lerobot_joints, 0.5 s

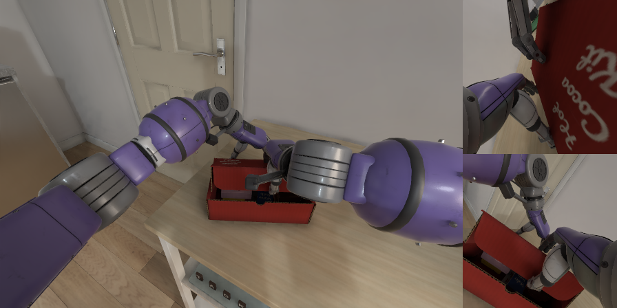R joints 113 36 -85 120 27 -79 79, 568 -33 874, 31 5 -95, 94 14 31, 69, tips 15 7 125, 20 89 125, 4 93 125, -12 88 121. L joints 103 13 -53 54 76 -68 -60, 689 17 821, 26 3 -96, -12 99 0, 96, tips 15 12 123, 21 -100 126, 4 -106 125, -13 -107 122. Torso joints 301. Base. Camera 204 11 1197, 80 11 -60, 13 -99 0
{"right_j1.pos": 112.8, "right_j2.pos": 36.3, "right_j3.pos": -84.8, "right_j4.pos": 120.2, "right_j5.pos": 27.4, "right_j6.pos": -79.4, "right_j7.pos": 78.7, "right_grip.pos": 72, "right_thumb_x.pos": 15.0, "right_thumb_y.pos": 6.8, "right_thumb_z.pos": 125.0, "right_index_x.pos": 20.2, "right_index_y.pos": 89.0, "right_index_z.pos": 125.3, "right_middle_x.pos": 4.5, "right_middle_y.pos": 93.0, "right_middle_z.pos": 125.1, "right_ring_x.pos": -12.0, "right_ring_y.pos": 88.5, "right_ring_z.pos": 121.4, "left_j1.pos": 103.4, "left_j2.pos": 13.1, "left_j3.pos": -52.9, "left_j4.pos": 53.9, "left_j5.pos": 76.5, "left_j6.pos": -68.3, "left_j7.pos": -60.1, "left_grip.pos": 100, "left_thumb_x.pos": 15.3, "left_thumb_y.pos": 11.9, "left_thumb_z.pos": 123.1, "left_index_x.pos": 21.1, "left_index_y.pos": -99.7, "left_index_z.pos": 125.6, "left_middle_x.pos": 4.0, "left_middle_y.pos": -106.1, "left_middle_z.pos": 125.0, "left_ring_x.pos": -12.7, "left_ring_y.pos": -106.8, "left_ring_z.pos": 121.8, "t1.pos": 300.8, "forward.pos": 0.0, "left.pos": 0.0, "turn_left.pos": 0.0}

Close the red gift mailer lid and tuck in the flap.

{"right_j1.pos": 113.0, "right_j2.pos": 34.9, "right_j3.pos": -84.2, "right_j4.pos": 116.0, "right_j5.pos": 35.4, "right_j6.pos": -78.8, "right_j7.pos": 74.8, "right_grip.pos": 68, "right_thumb_x.pos": 14.6, "right_thumb_y.pos": 8.3, "right_thumb_z.pos": 124.9, "right_index_x.pos": 21.5, "right_index_y.pos": 85.7, "right_index_z.pos": 125.7, "right_middle_x.pos": 4.4, "right_middle_y.pos": 92.0, "right_middle_z.pos": 125.2, "right_ring_x.pos": -12.0, "right_ring_y.pos": 86.6, "right_ring_z.pos": 121.4, "left_j1.pos": 103.5, "left_j2.pos": 13.0, "left_j3.pos": -52.9, "left_j4.pos": 53.6, "left_j5.pos": 76.5, "left_j6.pos": -68.3, "left_j7.pos": -60.3, "left_grip.pos": 100, "left_thumb_x.pos": 15.3, "left_thumb_y.pos": 11.7, "left_thumb_z.pos": 122.6, "left_index_x.pos": 21.2, "left_index_y.pos": -105.2, "left_index_z.pos": 124.5, "left_middle_x.pos": 4.0, "left_middle_y.pos": -106.2, "left_middle_z.pos": 125.0, "left_ring_x.pos": -12.6, "left_ring_y.pos": -106.2, "left_ring_z.pos": 121.6, "t1.pos": 300.6, "forward.pos": 0.0, "left.pos": 0.0, "turn_left.pos": 0.0}
